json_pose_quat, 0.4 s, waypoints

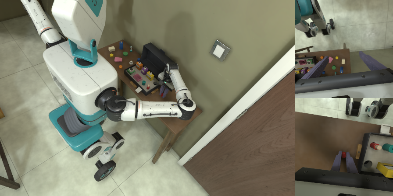R 477 -209 15, 0 0 -100, 5 100 0, 19. L 341 389 262, 0 0 -100, 0 100 0, 128. Base. Camera -204 -559 980, 48 33 -81, 71 -69 14
{"right": {"position": [0.477, -0.209, 0.015], "rotation": [0.001, 0.026, 1.000, 0.000], "gripper": 0.019}, "left": {"position": [0.341, 0.389, 0.262], "rotation": [0.001, -0.001, 1.000, 0.000], "gripper": 0.128}, "base": [0.000, 0.000, 0.000]}

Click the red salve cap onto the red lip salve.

{"right": {"position": [0.471, -0.198, 0.051], "gripper": 0.001}}
